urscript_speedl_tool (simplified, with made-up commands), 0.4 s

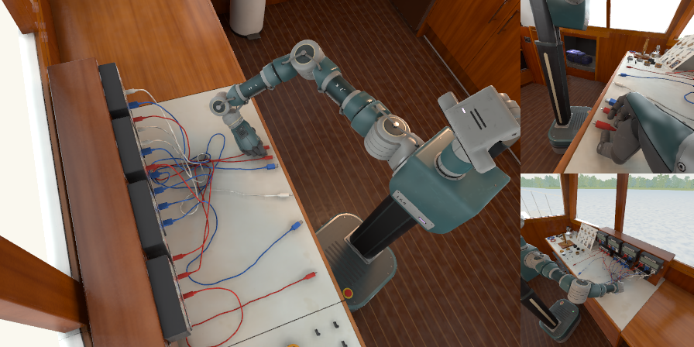R 109 1158 701, 56 83 2, 33 -20 -92, 11, tips 17 28 106, 17 66 108, 6 43 74, -10 40 66, -21 39 59. Base. Camera 1985, 7 89 46, 100 -8 0

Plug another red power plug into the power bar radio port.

speedl(in_tool([-0.003, -0.031, 0.009, 0.28, 0.00, 0.17]), a=5)
rq_move(225)
set_thumb([0.000, 0.000, 0.000])
set_index([0.000, 0.000, 0.000])
set_middle([0.000, 0.000, 0.000])
set_ring([0.000, 0.000, 0.000])
set_little([0.000, 0.000, 0.000])
set_base([0.000, 0.000, 0.000])
